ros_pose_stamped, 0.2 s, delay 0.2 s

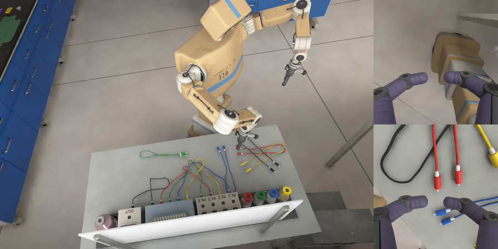R 323 -205 53, -13 -6 -99, 43 -90 0, 21, tips 0 -19 130, 0 18 131. L 337 295 171, -13 -3 -99, 24 -97 0, 21, tips 0 19 130, 0 -19 131. Base. Camera 607 -859 1312, -41 38 -83, 77 64 -9
right_pose: {position: {x: 0.3228, y: -0.2052, z: 0.0531}, orientation: {x: 0.973, y: 0.219, z: -0.069, w: 0.015}}
right_gripper: {position: 0.0211}
right_thumb: {thumb_x: 0.0000, thumb_y: -0.0193, thumb_z: 0.1303}
right_index: {index_x: 0.0000, index_y: 0.0184, index_z: 0.1307}
left_pose: {position: {x: 0.3372, y: 0.2949, z: 0.1714}, orientation: {x: 0.990, y: 0.120, z: -0.067, w: 0.009}}
left_gripper: {position: 0.0214}
left_thumb: {thumb_x: 0.0000, thumb_y: 0.0194, thumb_z: 0.1302}
left_index: {index_x: 0.0000, index_y: -0.0186, index_z: 0.1306}
base: {forward: 0.0000, left: 0.0000, turn_left: 0.000}

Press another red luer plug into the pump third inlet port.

right_pose: {position: {x: 0.3147, y: -0.2132, z: 0.0109}, orientation: {x: 0.963, y: 0.259, z: -0.069, w: 0.019}}
right_thumb: {thumb_x: 0.0000, thumb_y: -0.0192, thumb_z: 0.1304}
right_index: {index_x: 0.0000, index_y: 0.0186, index_z: 0.1303}
left_pose: {position: {x: 0.3371, y: 0.2948, z: 0.1713}, orientation: {x: 0.990, y: 0.120, z: -0.067, w: 0.009}}
left_gripper: {position: 0.0216}
left_thumb: {thumb_x: 0.0000, thumb_y: 0.0196, thumb_z: 0.1303}
left_index: {index_x: 0.0000, index_y: -0.0189, index_z: 0.1308}
